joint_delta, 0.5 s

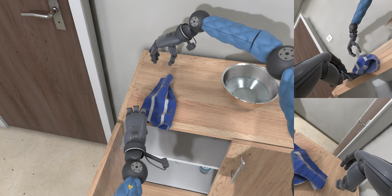R joints -42 121 44 53 135 -50 -36, 689 -571 873, 7 1 -100, 97 24 7, 41, tips 17 18 123, 26 76 125, 6 75 124, -15 76 121. L joints 88 -13 -89 59 -30 -17 102, 637 -319 827, 43 -66 -62, -34 51 -79, 0, tips 18 -46 120, 25 -58 123, 6 -54 122, -13 -57 121. Torso joints 157. Camera 339 95 1513, 36 -55 -75, -85 -52 -2

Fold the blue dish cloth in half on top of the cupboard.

R500500500500500500500501t500500500i500500500m500500500r500500500 L496502501503496499499500t503480489i499516494m500506497r500503500
